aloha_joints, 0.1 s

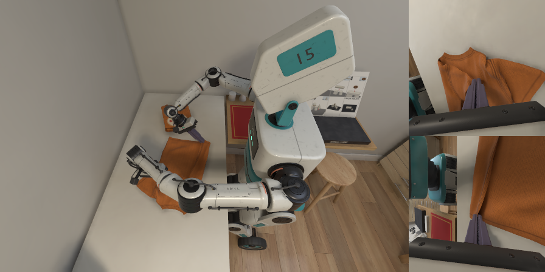R joints 91 32 -111 79 -54 96 -41, 368 -182 811, -64 8 -76, 75 -10 -65, 2. L joints 91 10 -106 50 111 -97 -59, 513 121 814, -35 5 -94, 93 -12 -35, 1. Torso joints 286. Base. Camera 309 506 1675, 4 -64 -77, -100 -8 1
[1.590, 0.173, -1.847, 0.864, 1.945, -1.689, -1.036, 0.01, 1.592, 0.567, -1.939, 1.383, -0.934, 1.679, -0.709, 0.02, 0.286, 0.000, 0.000, 0.000]

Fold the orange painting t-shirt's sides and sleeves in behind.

[1.589, 0.175, -1.859, 0.865, 1.945, -1.663, -1.042, 0.00, 1.586, 0.559, -1.939, 1.368, -0.944, 1.672, -0.719, 0.01, 0.288, 0.000, 0.000, 0.000]
